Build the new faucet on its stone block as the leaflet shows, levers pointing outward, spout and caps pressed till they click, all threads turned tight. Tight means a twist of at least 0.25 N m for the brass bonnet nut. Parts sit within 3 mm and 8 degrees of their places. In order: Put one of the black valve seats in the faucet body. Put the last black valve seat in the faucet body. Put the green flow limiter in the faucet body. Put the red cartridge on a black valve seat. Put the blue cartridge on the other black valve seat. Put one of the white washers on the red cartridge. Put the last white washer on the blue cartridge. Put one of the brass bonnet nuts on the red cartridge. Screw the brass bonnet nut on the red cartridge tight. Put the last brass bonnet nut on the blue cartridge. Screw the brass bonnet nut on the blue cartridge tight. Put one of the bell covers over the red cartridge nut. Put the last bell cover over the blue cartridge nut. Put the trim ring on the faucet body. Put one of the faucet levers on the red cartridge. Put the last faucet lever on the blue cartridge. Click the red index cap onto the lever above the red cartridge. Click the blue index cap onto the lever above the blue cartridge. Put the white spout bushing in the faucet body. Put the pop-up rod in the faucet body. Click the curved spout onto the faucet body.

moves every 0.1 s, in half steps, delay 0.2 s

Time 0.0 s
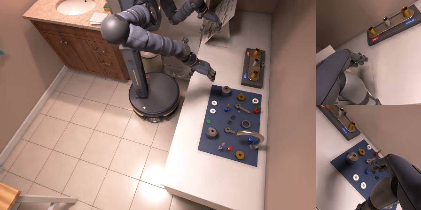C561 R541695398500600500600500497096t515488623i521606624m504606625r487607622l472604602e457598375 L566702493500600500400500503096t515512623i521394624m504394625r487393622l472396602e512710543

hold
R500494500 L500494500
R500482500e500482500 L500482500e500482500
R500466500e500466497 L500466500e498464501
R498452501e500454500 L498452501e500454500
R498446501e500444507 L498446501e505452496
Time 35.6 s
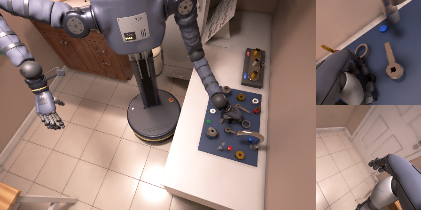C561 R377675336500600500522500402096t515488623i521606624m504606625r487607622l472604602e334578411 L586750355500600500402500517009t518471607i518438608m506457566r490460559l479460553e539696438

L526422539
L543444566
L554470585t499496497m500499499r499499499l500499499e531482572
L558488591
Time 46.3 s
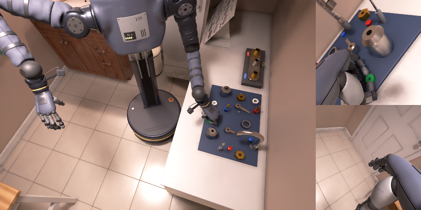C561 R377675336500600500522500402096t515488623i521606624m504606625r487607622l472604602e334578411 L555753357501600500423500564007t518470607i518439608m507456570r490460562l479461556e534696454

L500492500
L500478500m500500497r500499497l500499498
L502452500
L502426500t499497498m500500497l500499498
L509416510500498500500
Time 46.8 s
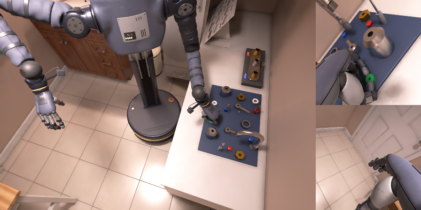C561 R377675336500600500522500402096t515488623i521606624m504606625r487607622l472604602e334578411 L555750357501600500423500564007t518470607i518439608m507456566r490460559l479461553e534696454

L523424527500494500500m500499498r500499499l500499499
L540446548500488502500
L557470565500480500500e518484547
L566486575500476500500r499499499l500499499
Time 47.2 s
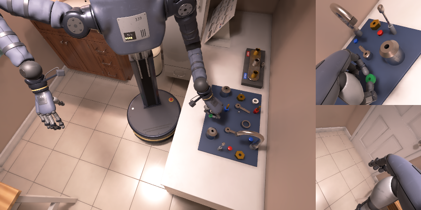C561 R377675336500600500522500402096t515488623i521606624m504606625r487607622l472604602e334578411 L558734359501600500422501562007t518470607i518439608m507456563r490459557l479460551e537695456

L570492580500474500500
L572494582500476500500
L572494582502476500500
L570494582502476500500
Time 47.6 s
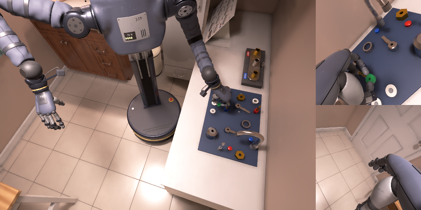C561 R377675336500600500522500402096t515488623i521606624m504606625r487607622l472604602e334578411 L571730375500600500413500549008t517470607i518439608m507455563r490458556l478458551e539691467

L570494580500476500500e504476546
L572494580500476498500e504474544
L572494582500476498500e500476538
L570494582500474500500e498478532
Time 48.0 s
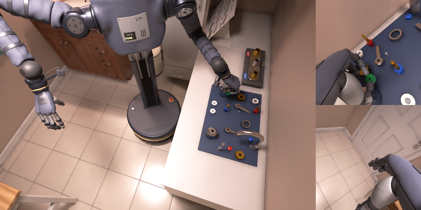C561 R377675336500600500522500402096t515488623i521606624m504606625r487607622l472604602e334578411 L586728392500600500405500533008t517470607i518439608m507455563r490458556l478458551e540686478

L570494582502474500500
L570492582502476500500
L570494582500476500500
L572494582500476498500
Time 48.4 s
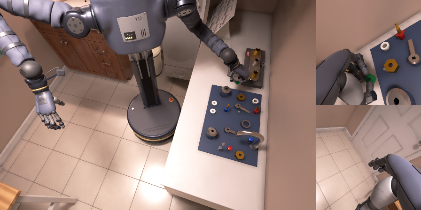C561 R377675336500600500522500402096t515488623i521606624m504606625r487607622l472604602e334578411 L602727410500600500401500514008t517470607i518439608m507455563r490458556l478458551e540681486

L572492582500476498500e511484515
L570492582502476500500e517484513
L570492580502476500500e518486507
L570494580500476498500e520488503
